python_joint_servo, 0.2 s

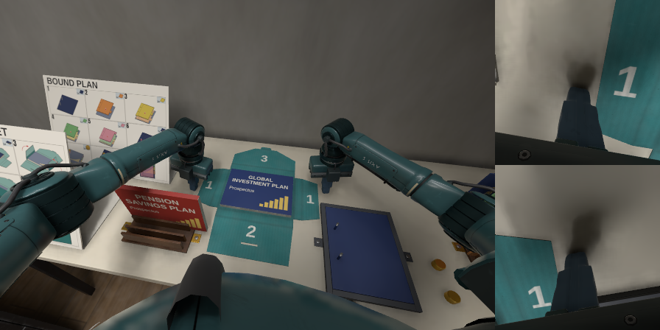R joints 42 42 -47 81 -126 97 38, 479 -327 13, -9 -9 -99, -22 -97 10, 0. L joints 67 6 -81 49 -116 85 17, 561 82 13, -1 12 -99, -46 -88 -10, 0. Torso joints 402. Base. Head -10 46. Camera 107 -13 552, 69 -12 -72, -17 -99 0
right.servo_j([0.734, 0.730, -0.821, 1.417, -2.207, 1.696, 0.671])
right.gripper.move(0.000)
left.servo_j([1.170, 0.110, -1.415, 0.860, -2.026, 1.486, 0.290])
left.gripper.move(0.000)
torso.move(0.402)
base.move(0.000, 0.000, 0.000)
head.move(-0.170, 0.800)

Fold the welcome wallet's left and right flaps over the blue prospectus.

right.servo_j([0.732, 0.726, -0.824, 1.408, -2.208, 1.690, 0.667])
left.servo_j([1.166, 0.104, -1.417, 0.845, -2.026, 1.479, 0.284])
